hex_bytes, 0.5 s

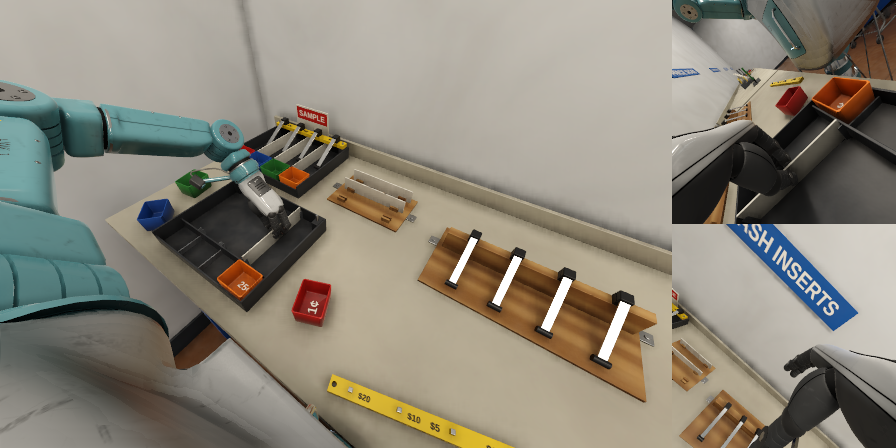R 246 0 282, 0 100 0, 58 0 81, 96, tips 15 -12 123, 21 106 124, 4 106 125. L -145 449 403, 7 100 -4, -80 8 59, 0, tips 15 -40 124, 21 -54 125, 4 -54 126. Base. Camera 486, 0 72 69, 100 0 0

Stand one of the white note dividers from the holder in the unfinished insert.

8008008008008008000008008008008008008008008008007FF8008078157F1803D3E7FF88D8067FE7768047FC785803800800800
